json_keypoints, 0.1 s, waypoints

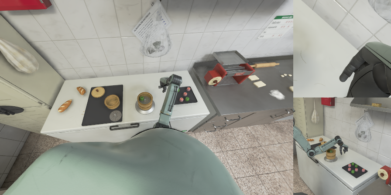R 674 150 145, 1 -1 -100, 79 62 0, 22, tips 20 28 148, 20 85 150, 8 52 89, -13 48 79. Base. Head 26 56. Camera 94 31 847, 50 25 -83, 44 -90 0
{"arm": {"points": [673.3, 152.0, 265.5, 657.8, 137.4, 145.5, 690.7, 163.1, 145.4], "thumb": [19.6, 27.6, 148.3], "index": [20.1, 84.9, 150.1], "middle": [8.2, 52.1, 89.1], "ring": [-13.5, 48.2, 79.5]}, "base": [0.0, 0.0, 0.000], "head": [0.454, 0.975]}

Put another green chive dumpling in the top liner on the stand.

{"arm": {"points": [723.9, 88.9, 228.7, 751.1, 53.9, 115.4, 768.6, 91.0, 115.5], "thumb": [19.7, 27.6, 148.4], "index": [20.0, 84.7, 150.0], "middle": [8.2, 52.3, 88.7], "ring": [-13.5, 48.2, 79.4]}, "base": [-0.1, 0.0, 0.000], "head": [0.446, 0.975]}
